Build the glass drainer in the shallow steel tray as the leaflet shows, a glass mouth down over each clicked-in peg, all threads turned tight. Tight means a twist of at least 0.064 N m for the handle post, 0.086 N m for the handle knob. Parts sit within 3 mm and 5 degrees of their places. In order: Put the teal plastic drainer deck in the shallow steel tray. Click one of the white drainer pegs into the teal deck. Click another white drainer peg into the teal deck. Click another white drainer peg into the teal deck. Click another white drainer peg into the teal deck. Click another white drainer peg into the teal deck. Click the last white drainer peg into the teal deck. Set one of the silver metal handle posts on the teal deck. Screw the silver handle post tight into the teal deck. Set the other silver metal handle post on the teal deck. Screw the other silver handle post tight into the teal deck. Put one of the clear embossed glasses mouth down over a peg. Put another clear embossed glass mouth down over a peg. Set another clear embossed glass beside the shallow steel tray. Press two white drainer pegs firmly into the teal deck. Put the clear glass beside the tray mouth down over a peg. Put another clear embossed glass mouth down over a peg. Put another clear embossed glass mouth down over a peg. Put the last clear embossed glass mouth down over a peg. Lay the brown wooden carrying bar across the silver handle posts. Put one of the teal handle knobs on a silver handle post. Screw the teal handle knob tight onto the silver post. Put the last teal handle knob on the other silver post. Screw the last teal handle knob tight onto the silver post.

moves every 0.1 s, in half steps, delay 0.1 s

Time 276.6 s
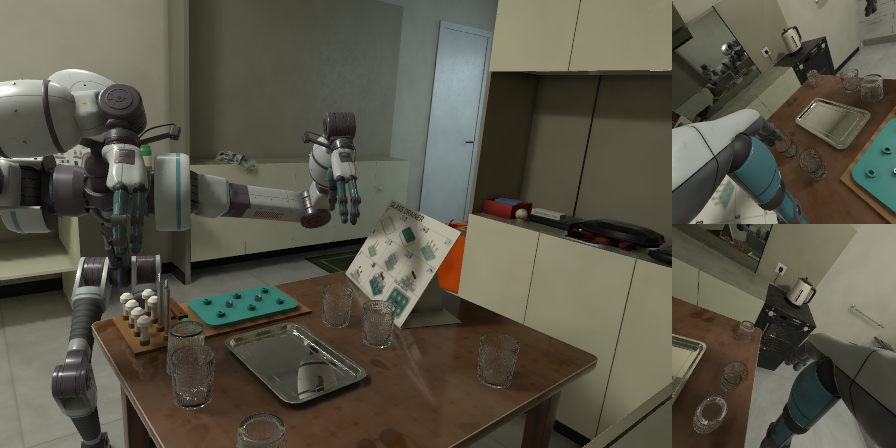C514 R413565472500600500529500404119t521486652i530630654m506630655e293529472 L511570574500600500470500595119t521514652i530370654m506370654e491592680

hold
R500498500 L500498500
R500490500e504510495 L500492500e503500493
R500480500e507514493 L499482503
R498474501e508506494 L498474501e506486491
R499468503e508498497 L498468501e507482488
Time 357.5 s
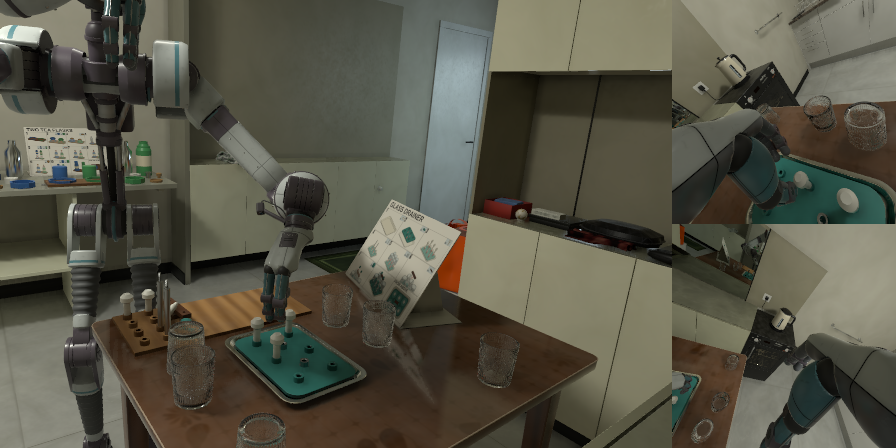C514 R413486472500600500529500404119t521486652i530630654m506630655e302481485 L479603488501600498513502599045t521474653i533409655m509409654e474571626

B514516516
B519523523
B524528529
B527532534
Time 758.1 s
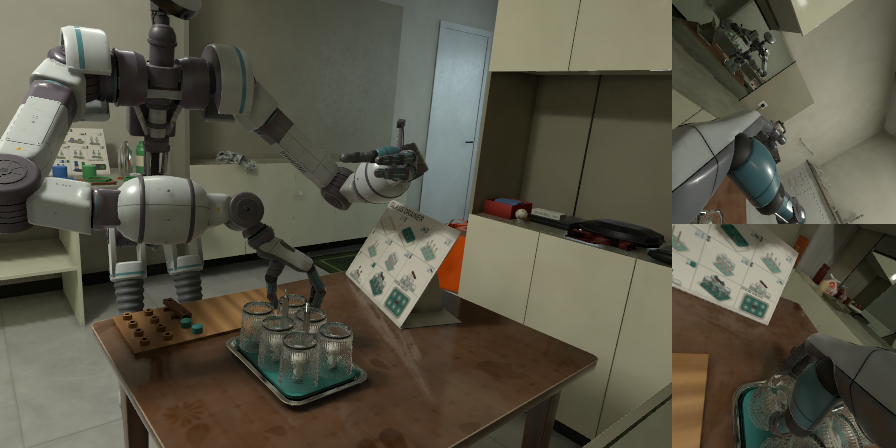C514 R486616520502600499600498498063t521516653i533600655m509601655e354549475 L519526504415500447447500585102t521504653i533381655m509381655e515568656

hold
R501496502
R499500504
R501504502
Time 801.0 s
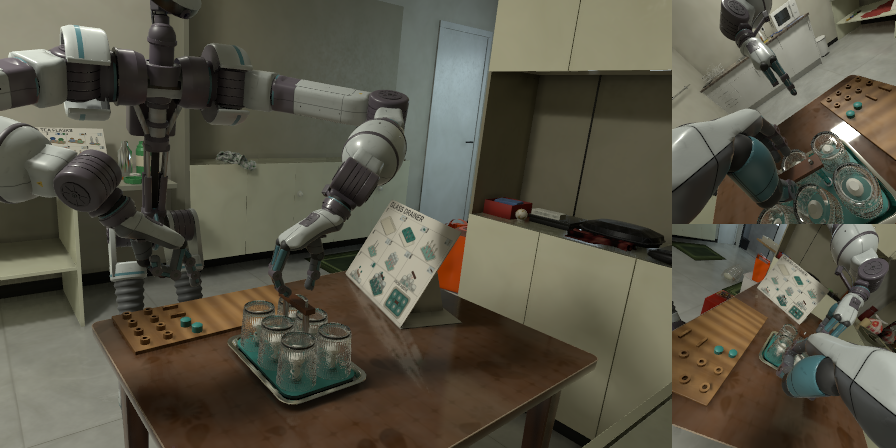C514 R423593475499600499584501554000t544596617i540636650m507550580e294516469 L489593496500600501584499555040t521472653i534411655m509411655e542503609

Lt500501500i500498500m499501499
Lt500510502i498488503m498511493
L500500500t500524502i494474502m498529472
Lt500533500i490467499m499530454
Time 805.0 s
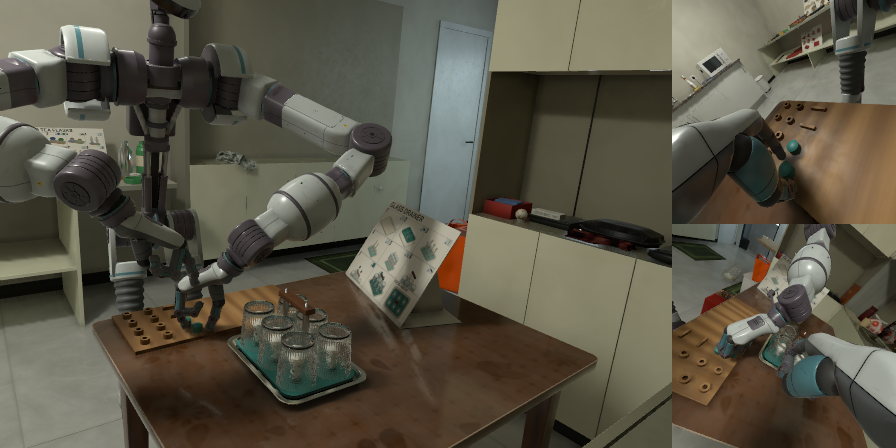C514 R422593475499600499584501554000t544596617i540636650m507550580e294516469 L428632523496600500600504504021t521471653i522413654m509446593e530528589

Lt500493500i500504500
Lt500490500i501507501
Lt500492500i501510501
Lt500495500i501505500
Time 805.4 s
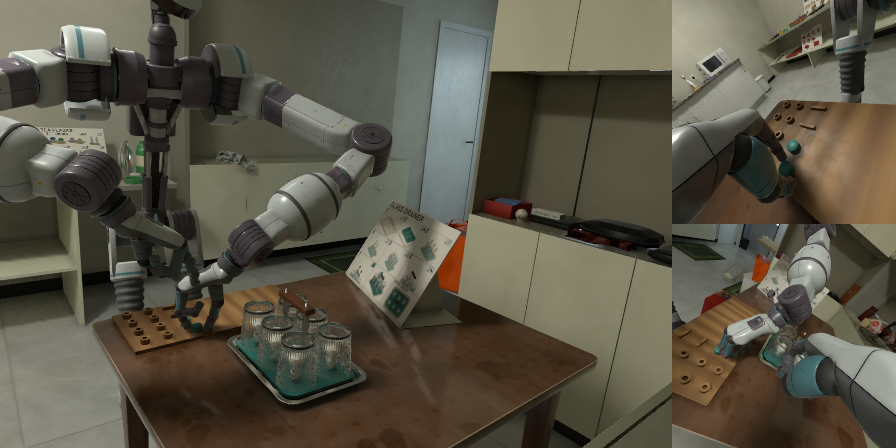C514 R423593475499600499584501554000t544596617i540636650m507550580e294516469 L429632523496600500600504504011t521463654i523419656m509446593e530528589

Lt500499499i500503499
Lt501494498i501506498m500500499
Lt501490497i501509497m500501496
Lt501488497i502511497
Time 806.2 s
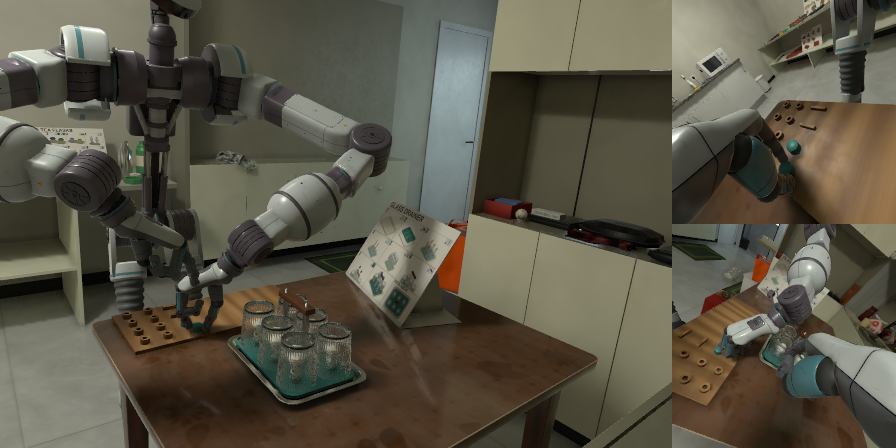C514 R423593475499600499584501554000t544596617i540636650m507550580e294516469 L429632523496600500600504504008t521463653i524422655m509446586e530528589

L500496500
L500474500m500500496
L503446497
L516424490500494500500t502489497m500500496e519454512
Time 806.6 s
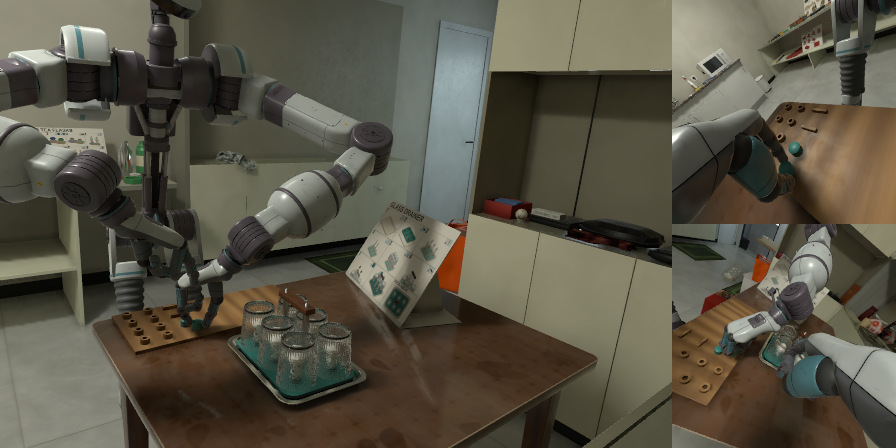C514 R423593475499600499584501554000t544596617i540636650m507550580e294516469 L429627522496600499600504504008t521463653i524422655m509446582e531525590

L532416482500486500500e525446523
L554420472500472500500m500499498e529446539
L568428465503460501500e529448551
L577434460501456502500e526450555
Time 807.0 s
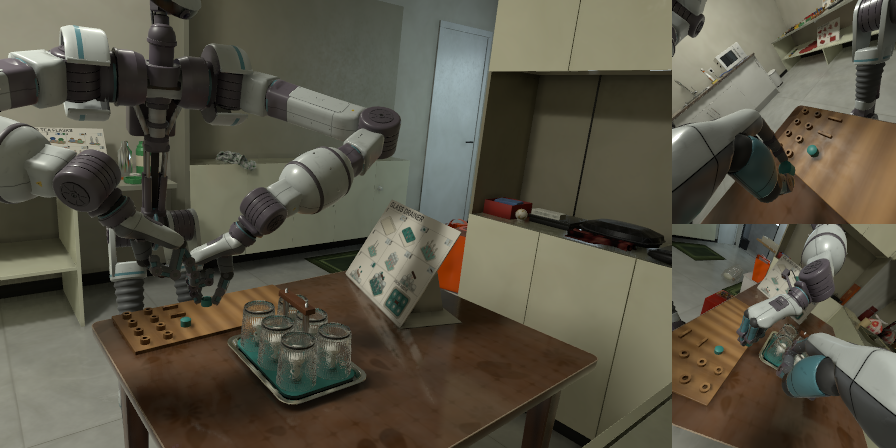C514 R422593475499600499584501554000t544596617i540636650m507550580e294516469 L439610517496600499597504524008t521462653i524421655m509445579e537514597

L581434459500456500500e522452551
L585440457500456500500e519456548
L586442455500454500500e517456543
L589448452500452500500e513458538
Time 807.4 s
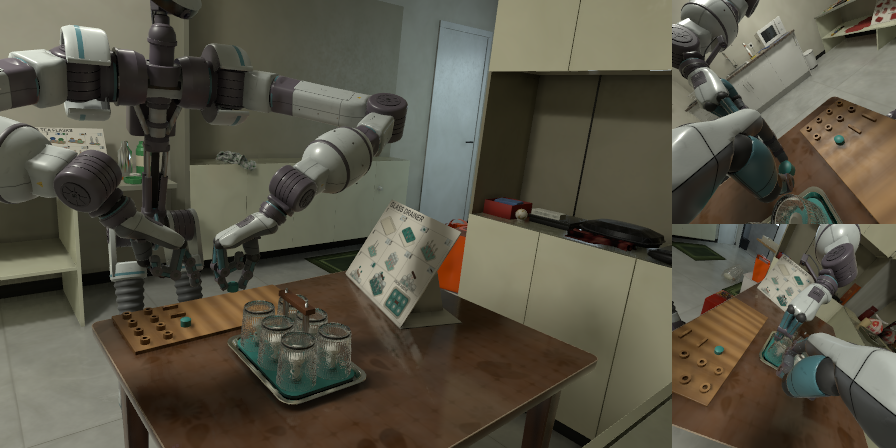C514 R423593475499600499584501554000t544596617i540636650m507550580e294516469 L457596507496600498584504554009t521462653i524421655m509445579e542503608

L590458453500450500500e509464533
L595464451499450498500e507468527
L597472451499448498500e505474520
L596482449499446498500e503484514
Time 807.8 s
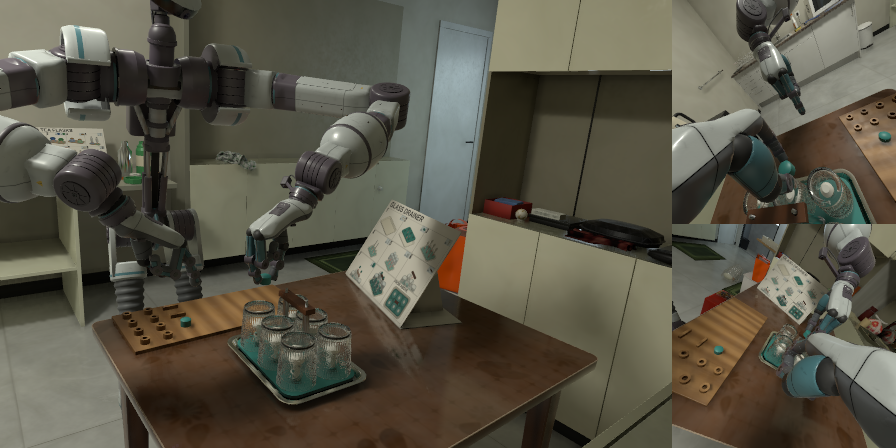C514 R423593475499600499584501554000t544596617i540636650m507550580e294517469 L477588497497600497558504582009t521462653i524421655m509445579e543497613

L596486449499448498500e501490508
L584494455499452498500e501498502
L568502465499458498500e500506500
L541518479499476498500e499514496
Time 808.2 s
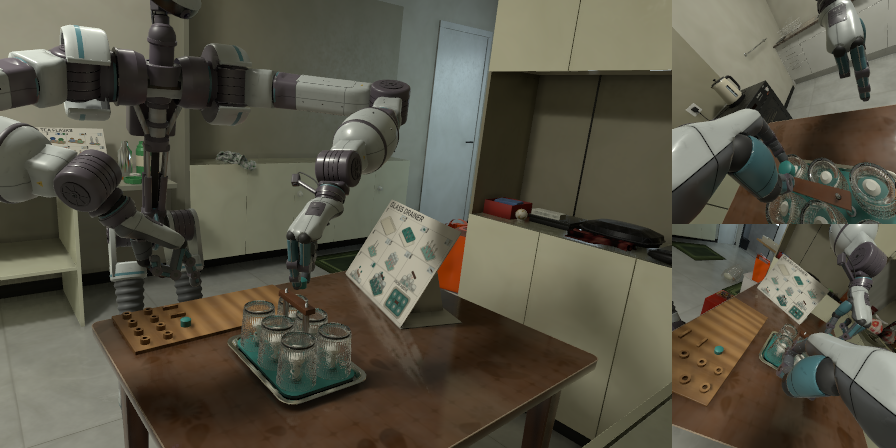C514 R423593475499600499584501554000t544596617i540636650m507550580e294516469 L495587487498600497525504597009t521462653i524421655m509445579e543496614

L519530489t503489498m500499499e497516492
L505528496e500512494
hold
L500500500
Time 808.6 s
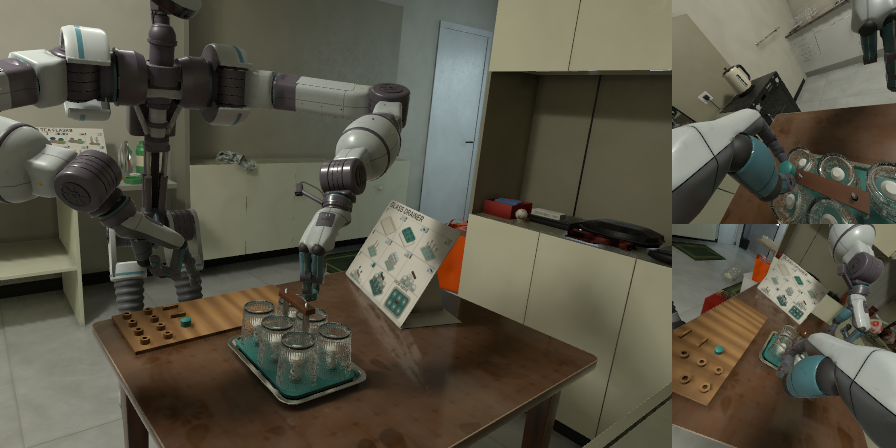C514 R423593475499600499584501554000t544596617i540636650m507550580e294517469 L497591485499600496522504597009t522462653i524421655m509444578e543498613

hold
hold
L497504503499500498500
L494504506
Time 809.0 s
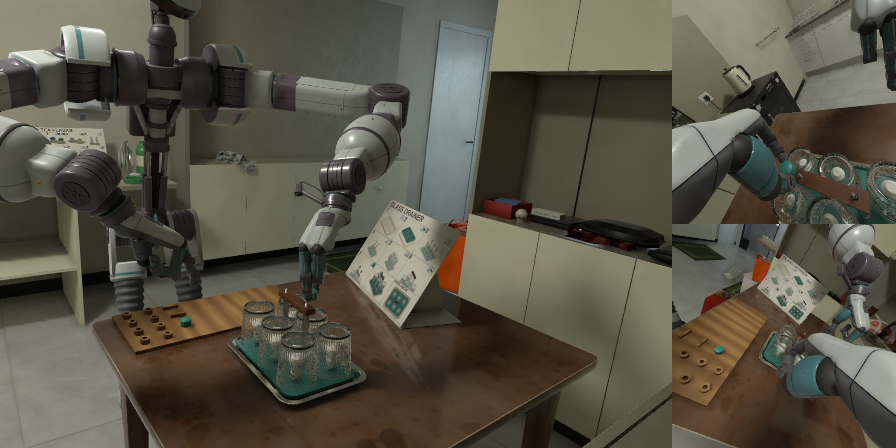C514 R423593475499600499584501554000t544596617i540636650m507550580e294516469 L497591485499600496522504597009t522462653i524421655m509444578e543498613

L493506509
L493504509499500498500
L493504509
L494506506
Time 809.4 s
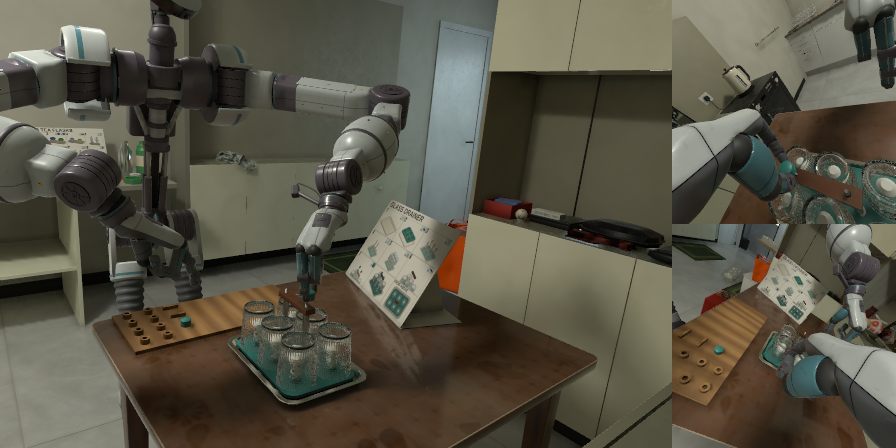C514 R423593475499600499584501554000t544596617i540636650m507550580e294516469 L496592487500600495522504597009t522462653i524421655m509444578e543499614

L497508503
L500508500
L500508500
L500508500
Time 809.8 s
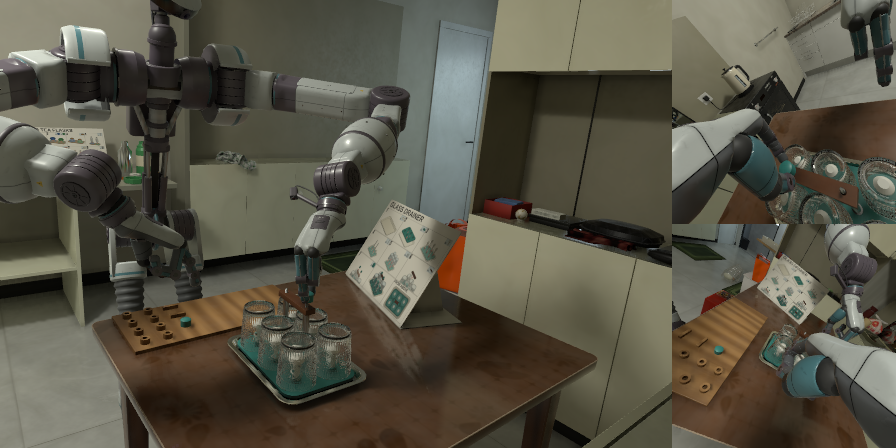C514 R423593475499600499584501554000t544596617i540636650m507550580e294516469 L495594487500600495522504597009t522462653i524421655m509444578e543500614

L500508500
L500508500
L500508500
L500510500
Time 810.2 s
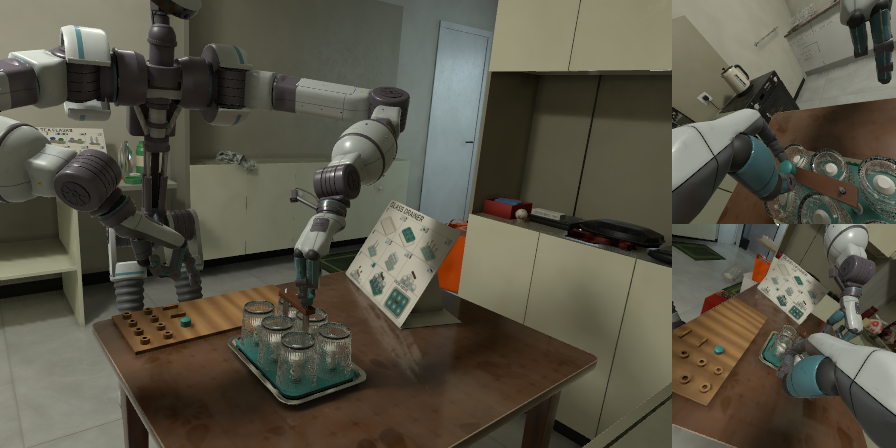C514 R423593475499600499584501554000t544596617i540636650m507550580e294516469 L495595487500600495522505597009t522462653i524421655m509444578e543501614

L500498500
hold
hold
hold
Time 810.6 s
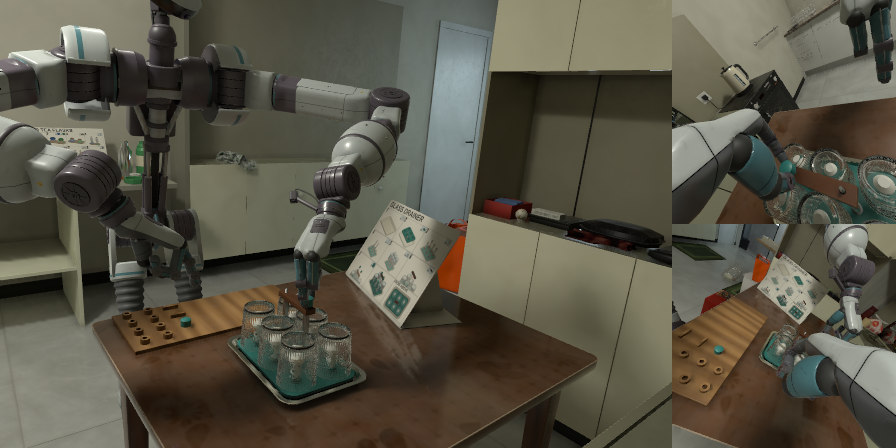C514 R423593475499600499584501554000t544596617i540636650m507550580e294516469 L495595487500600496522504597008t523461653i524421655m509444578e543501614

hold
hold
Lt500496499i500503499m500500501
Lt500504500i500496500m500500503
Lt500505500i500495500m500500504
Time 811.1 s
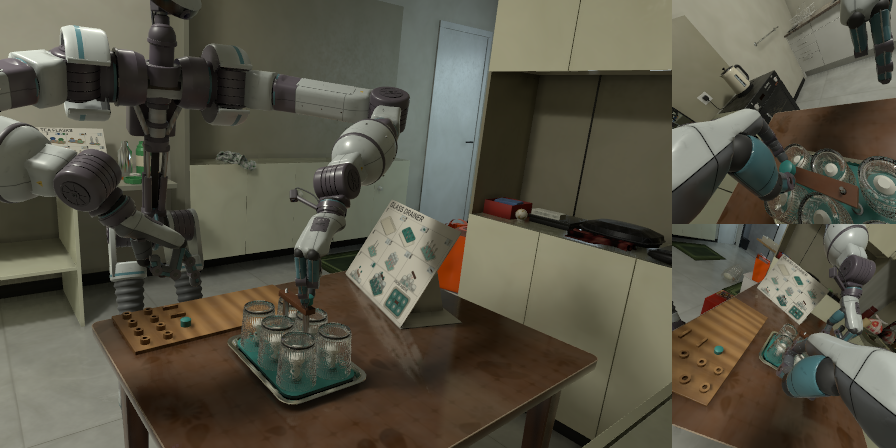C514 R423593475499600499584501554000t544596617i540636650m507550580e294516469 L495594487500600495522504597009t523462653i523420655m509444579e543501614

hold
Lt501502500i499498500m500500503
Lt502500500
Lt502499500i499501500m500500502
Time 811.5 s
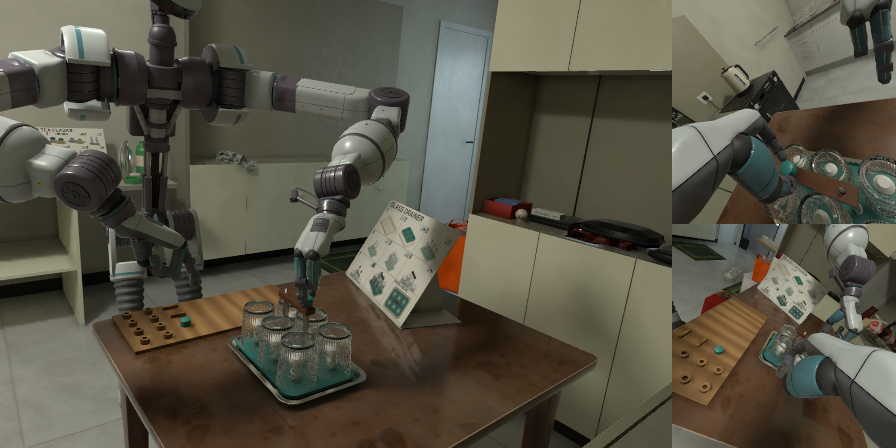C514 R423593475499600499584501554000t544596617i540636650m507550580e294516469 L495595487500600495522504597016t524466653i523416655m509444583e543501614

Lt501496500i500504500
Lt500492499i501509499m500500502
Lt500489498i501511498
Lt498491498i501510498
Li502509498
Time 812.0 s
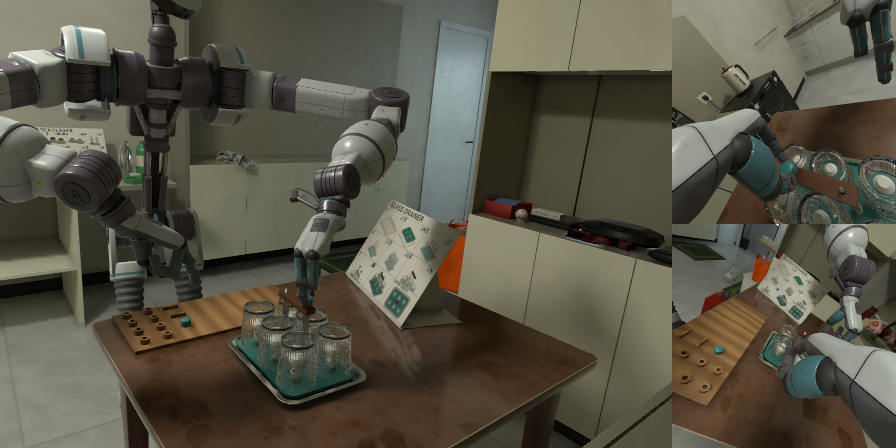C514 R423593475499600499584501554000t544596617i540636650m507550580e294516469 L495595487500600495522504597009t524461653i523420655m509444585e543501614

Lt496492498i503509498
Lt495491498i505509498m500500501
Lt494490498i506510498
Lt494488499i507511498
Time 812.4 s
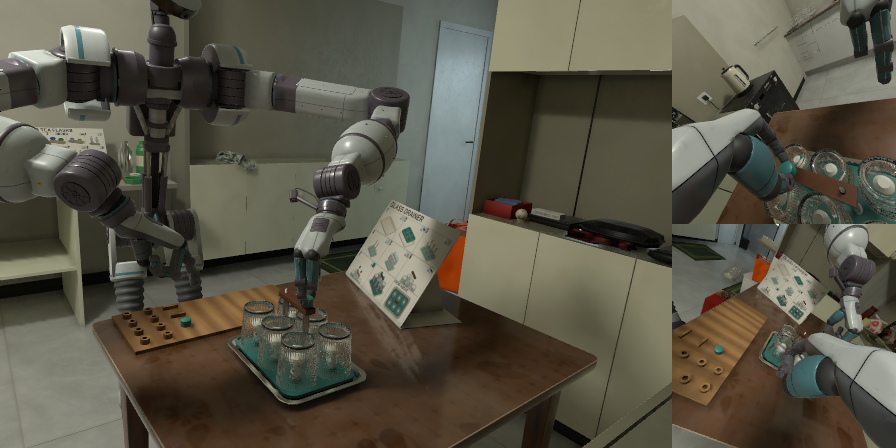C514 R423593475499600499584501554000t544596617i540636650m507550580e294516469 L495594487500600495522504597008t519461653i527420655m509444586e543501614

Lt495487499i506512498
Lt497487499i504513498
Lt499488499
Lt497498500i503503500
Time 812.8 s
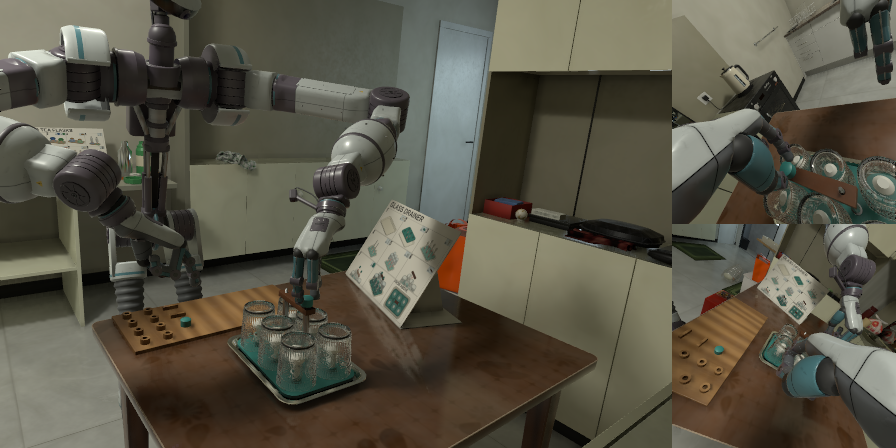C514 R422593475499600499584501554000t544596617i540636650m507550580e294516469 L495594487500600495522504597000t509455654i537426656m509444586e543501614

Lt495501500i504499500
Lt496502500i504498500
Lt501505499i500495499
Lt509508500i492492500
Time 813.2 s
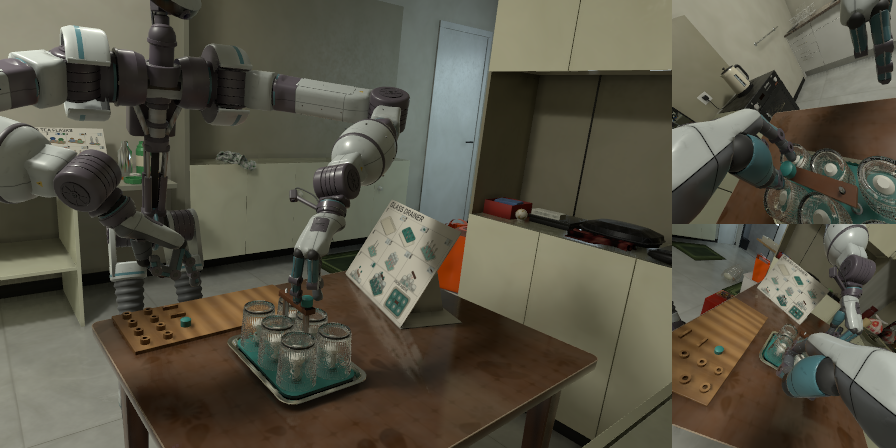C514 R423593475499600499584501554000t544596617i540636650m507550580e294516469 L495595487500600495522504597001t504456654i541425656m509444586e543501614

Lt516510500i485491500
Lt517508500i484494500
Lt512502499i490500499
Lt505495499i496506499
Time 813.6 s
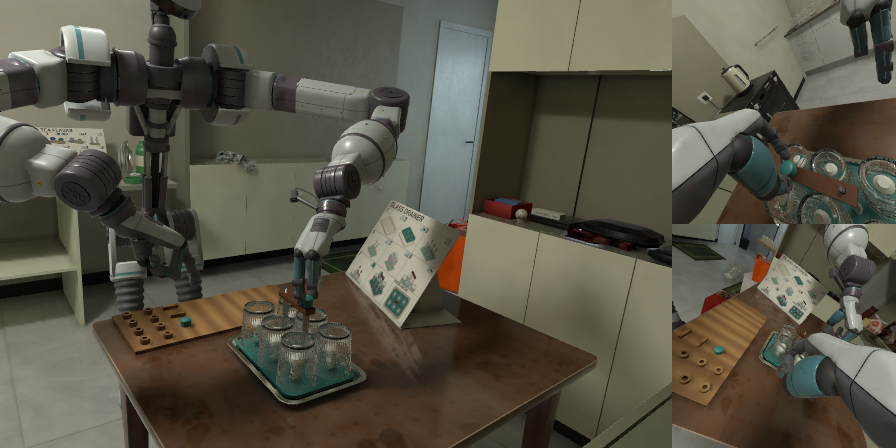C514 R423593475499600499584501554000t544596617i540636650m507550580e294516469 L495594487500600495522504597014t521465654i525416655m509444586e543501614

Lt501490499i500510499
Lt499490499i502510499
Lt498492498
Lt497492498i503509498
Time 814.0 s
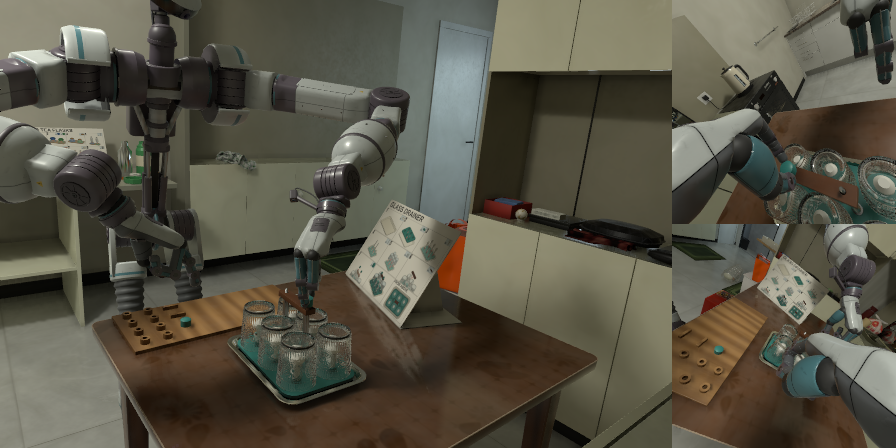C514 R423593475499600499584501554000t544596617i540636650m507550580e294516469 L495594487500600495522504597009t523461654i524420656m509444586e543501614

Lt496491498i504509497
Lt495490498i505510497
Lt494489498i506511497
Lt495488499i506511498
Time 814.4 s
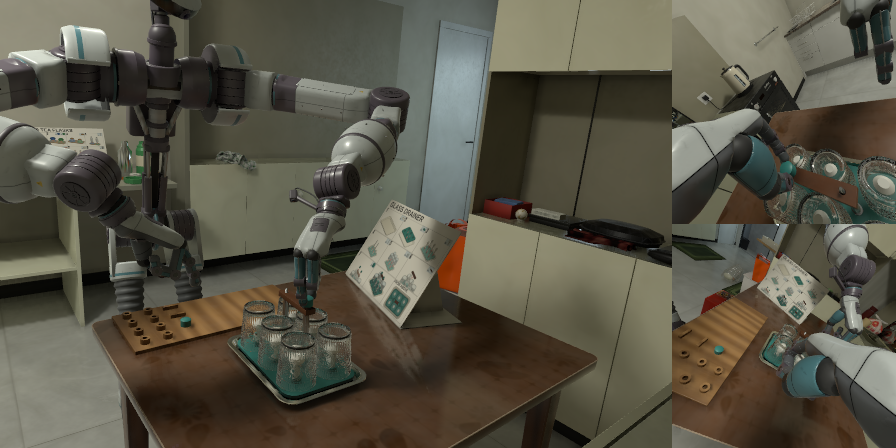C514 R423593475499600499584501554000t544596617i540636650m507550580e294516469 L495594487500600495522504597007t517460653i529421655m509444586e543501614

Lt496488499i505512498
Lt498488499i503512498
Lt496496500i503504500
Lt496499500i503501500
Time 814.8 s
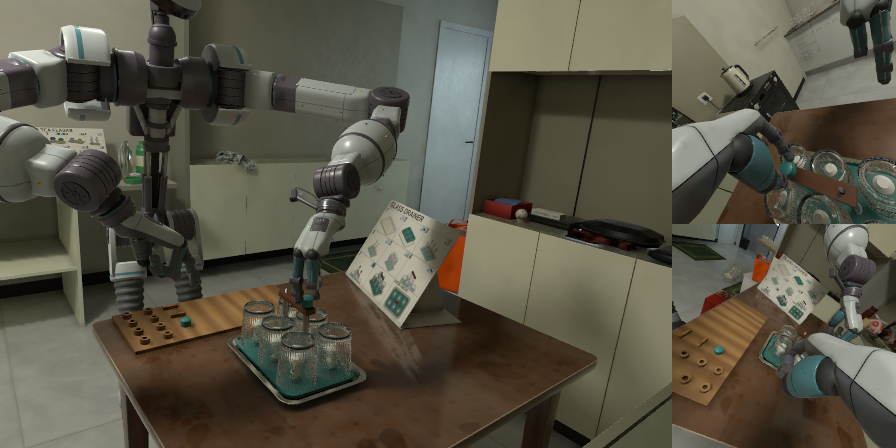C514 R423593475499600499584501554000t544596617i540636650m507550580e294516469 L495594487500600495522504597000t508455654i538427655m509444586e543501614

Lt495502500i504498500
Lt499504500i502497500
Lt505507500i495493500
Lt514509500i487491500
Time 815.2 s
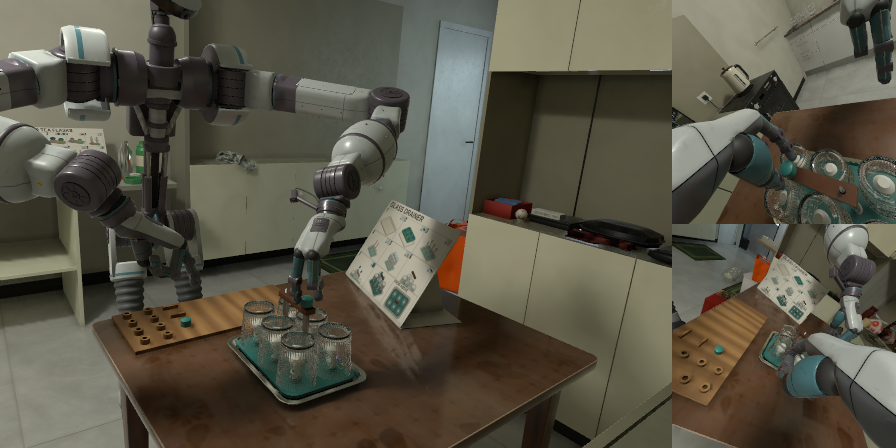C514 R423593475499600499584501554000t544596617i540636650m507550580e294516469 L495595487500600495522504597002t504457654i541424655m509444586e543501614

Lt518508499i483493499
Lt514504499i487497499
Lt507498499i494503499
Lt502492499i499508499
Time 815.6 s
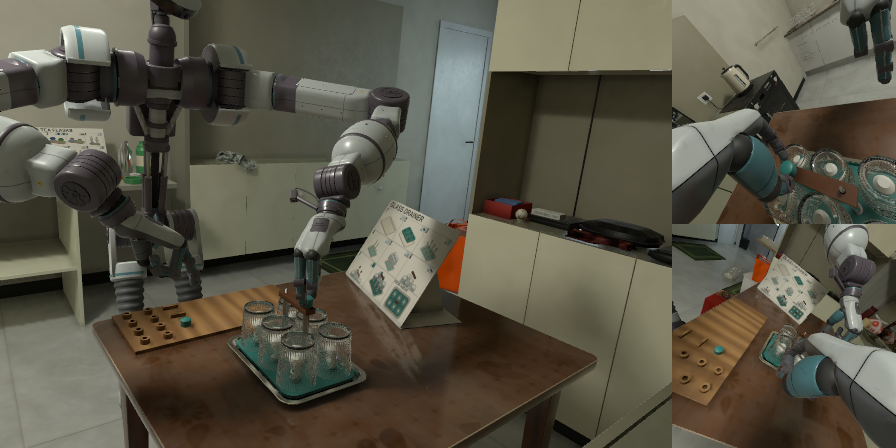C514 R423593475499600499584501554000t544596617i540636650m507550580e294516469 L495594487500600495522504597013t523464653i523417655m509444586e543501614

Lt501490499i501511499
Lt499492499
Lt497492498i502509498
Lt496492498i504509498
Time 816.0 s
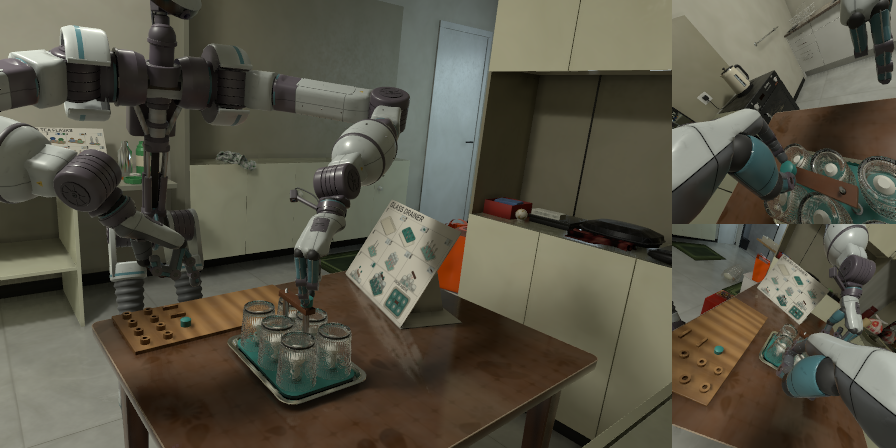C514 R423593475499600499584501554000t544596617i540636650m507550580e294516469 L495594487500600495522504597008t523461654i523420655m509444586e543501614

Lt495491498i506509498
L501502502t494490498i506510498
Lt494489499i506511498
Lt495488499i505512498
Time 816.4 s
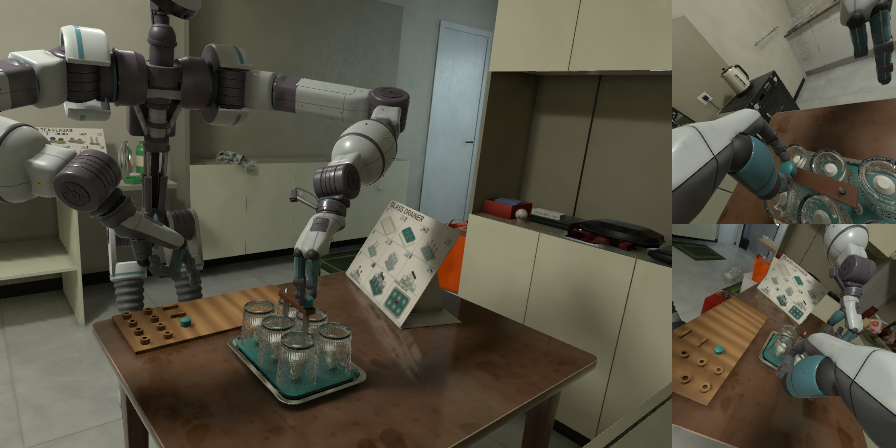C514 R423593475499600499584501554000t544596617i540636650m507550580e294516469 L495594487500600495522504597006t516459653i530421655m509444586e543501614

Lt497488499i504513498
Lt500488498
Lt496498500i503502499
Lt495502500i504499499
